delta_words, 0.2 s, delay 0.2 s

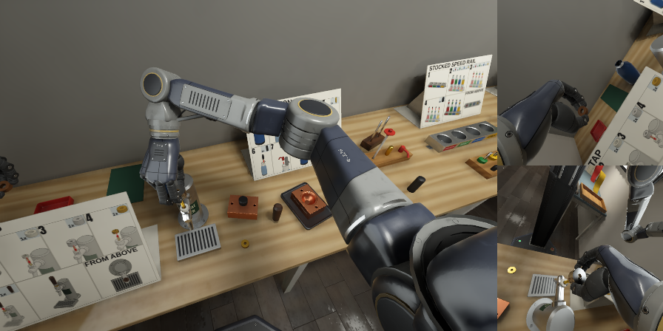R -169 439 302, 0 100 0, -10 0 -100, 27, tips 15 26 124, 24 68 125, 6 68 125, -10 42 56, -22 42 51. L -481 349 252, -21 94 27, -11 25 -96, 14, tips 15 -31 124, 24 -60 125, 6 -60 125, -10 -43 56, -22 -42 51. Base. Head -17 49. Camera 726, 0 75 66, 100 0 0

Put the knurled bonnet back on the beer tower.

R left 4 down 16 away 1 ccw 1 close 14t501513497i499493498m500495498r500499501l500500500 L right 2 up 1 away 1 close 14t500489497i499506498m500504498r500500500l501501501 B500500500 E501500
